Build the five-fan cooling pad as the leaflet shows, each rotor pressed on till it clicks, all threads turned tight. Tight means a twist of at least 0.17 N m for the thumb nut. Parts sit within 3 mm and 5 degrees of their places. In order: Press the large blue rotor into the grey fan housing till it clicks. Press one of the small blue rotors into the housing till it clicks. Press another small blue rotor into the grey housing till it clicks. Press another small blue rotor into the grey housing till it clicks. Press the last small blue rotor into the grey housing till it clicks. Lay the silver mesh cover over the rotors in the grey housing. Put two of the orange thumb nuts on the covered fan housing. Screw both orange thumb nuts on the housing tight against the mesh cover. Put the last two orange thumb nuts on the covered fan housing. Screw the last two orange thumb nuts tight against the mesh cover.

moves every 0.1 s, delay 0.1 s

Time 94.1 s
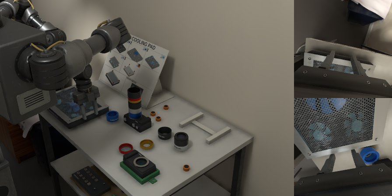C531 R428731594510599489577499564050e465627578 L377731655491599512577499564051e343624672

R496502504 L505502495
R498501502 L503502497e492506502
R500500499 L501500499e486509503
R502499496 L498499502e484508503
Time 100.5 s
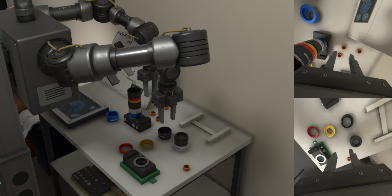C531 R513702538500600500589500546037e527605486 L498714607500600500572500570038e448618636

L501527501
hold
hold
hold
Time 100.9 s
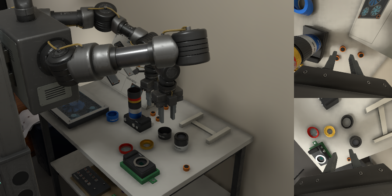C531 R513701539500600500589500546037e527605486 L500723608500600500568500573038e449628632

hold
R500500500 L500500500
hold
R499500501
hold
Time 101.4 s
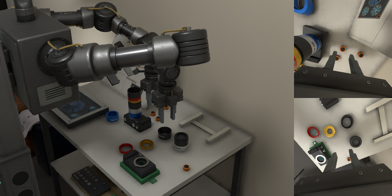C531 R513701538500600500589500546037e527605486 L500723607500600500568500573038e449628632

hold
hold
L500517499
R500499500 L500533498
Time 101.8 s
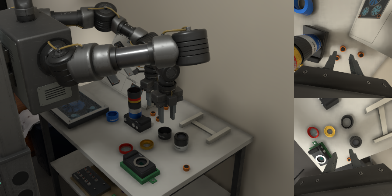C531 R513702539500600500589500546037e527605486 L500723607500600500568500573038e449628632

L499541498
L500534500
L500520500
L500508500
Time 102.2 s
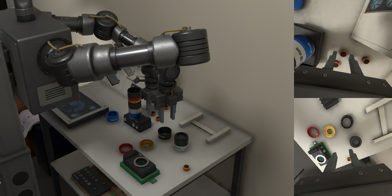C531 R513701539500600500589500546037e527605486 L500734607500600500568500573038e450637628

hold
hold
hold
L500499501500499500462
